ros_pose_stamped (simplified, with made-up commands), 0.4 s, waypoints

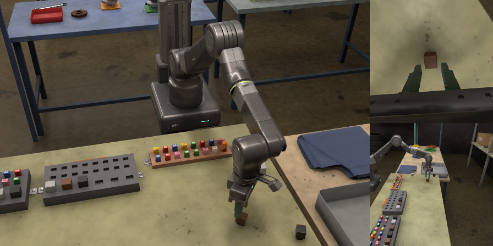R 740 4 64, -1 0 -100, 76 -65 -1, 36. Base. Camera 1478 -339 971, -78 18 -60, 23 97 0
pose: {position: {x: 0.7400, y: 0.0037, z: 0.0641}, orientation: {x: -0.908, y: -0.418, z: 0.004, w: 0.002}}
gripper: {position: 0.0364}
base: {forward: 0.0000, left: 0.0000, turn_left: 0.000}

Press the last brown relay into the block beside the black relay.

pose: {position: {x: 0.7423, y: 0.0091, z: 0.0606}, orientation: {x: -0.909, y: -0.416, z: 0.001, w: -0.001}}
